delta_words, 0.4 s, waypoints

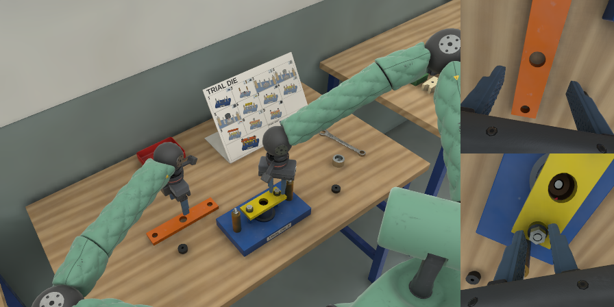R 84 1032 935, 0 100 0, -97 0 24, 27. L -236 1050 908, 0 100 0, 57 0 -82, 74. Base. Camera 1147, -4 68 73, 100 7 0

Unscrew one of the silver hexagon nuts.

R right 0 cw 23 close 23 L near 1 tipaway 0 B500500500
